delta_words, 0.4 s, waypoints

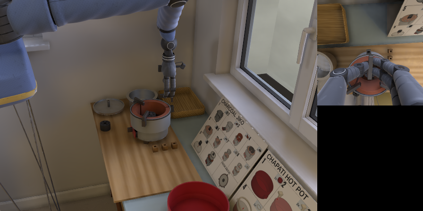R 53 836 1584, 0 100 -1, 15 -1 -99, 6, tips 0 -14 176, 15 14 178, -15 14 177. Camera 1847, 0 50 87, 100 -1 0

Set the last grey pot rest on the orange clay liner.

R down 16 away 4 tipaway 1 ccw 6 close 6t500524488i500481491m500481491
